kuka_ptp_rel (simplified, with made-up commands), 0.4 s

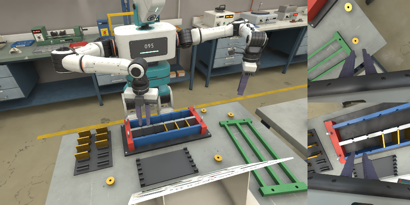R joints 102 29 -97 96 -81 87 -91, 467 -105 953, 1 1 -100, 39 92 1, 23. L joints 126 74 -118 105 100 -94 85, 409 410 983, 0 0 -100, -84 55 0, 23. Torso joints 343. Base. Camera 1024 -175 1464, -79 17 -59, 24 97 -4

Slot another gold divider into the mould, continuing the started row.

R: PTP_REL {A1 1.77, A2 13.48, A3 -2.81, A4 2.37, A5 -0.05, A6 -0.06, A7 9.99}
L: PTP_REL {A1 -0.04, A2 -0.02, A3 -0.03, A4 0.06, A5 -0.03, A6 0.07, A7 0.07}
